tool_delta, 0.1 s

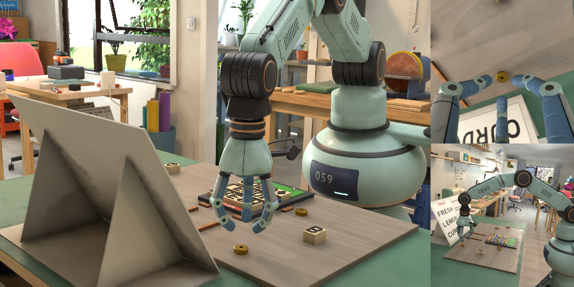R 57 342 869, 0 100 1, -16 1 -99, 36, tips 0 -26 147, 22 13 147, -22 12 147. Base. Camera 412, 0 23 97, 100 -2 0

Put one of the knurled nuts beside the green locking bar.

R499502501499500499501t500500500i500501500m500500500
